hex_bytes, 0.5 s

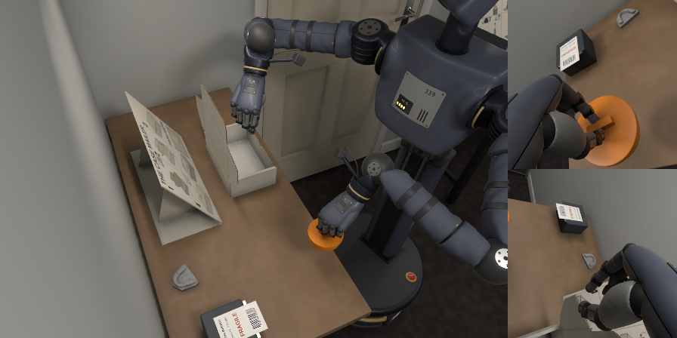R 8 727 783, 0 100 1, -28 1 -96, 5, tips 15 32 125, 16 61 126, 7 43 74, -10 40 66, -22 39 60. L 206 906 580, 0 100 0, 82 0 58, 0, tips 15 -37 124, 16 -58 125, 7 -45 62, -10 -42 56, -22 -41 51. Base. Camera 1068, 1 75 66, 100 -1 0

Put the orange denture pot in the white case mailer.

7F67F17FF800800800F398008008008008008008008008008008008008008008008137FE7F8800800800FFF8008008008008008008008008008008008008008008008AE7ED51F
